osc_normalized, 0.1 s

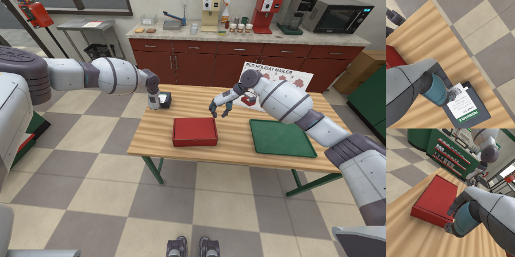R 685 -154 143, 0 0 -100, 8 100 0, 24, tips 21 36 153, 30 80 155, 6 81 155. L 861 244 83, 74 -8 -67, 67 -6 74, 0, tips 21 -44 152, 25 -65 154, 8 -54 85. Base. Head 0 52. Camera 137 0 714, 62 0 -79, 0 -100 0

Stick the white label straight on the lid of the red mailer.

[0.000, 0.000, 0.000, 0.000, 0.000, 0.000, 0.59, 0.000, 0.000, 0.000, 0.000, 0.000, 0.000, 0.000, 0.000, 0.000, 0.030, -0.004, 0.054, 0.000, 0.000, 0.000, 1.00, -0.002, -0.007, 0.001, 0.000, 0.000, 0.000, 0.000, 0.000, 0.000, 0.000, 0.000, 0.000, 0.000, 0.000]
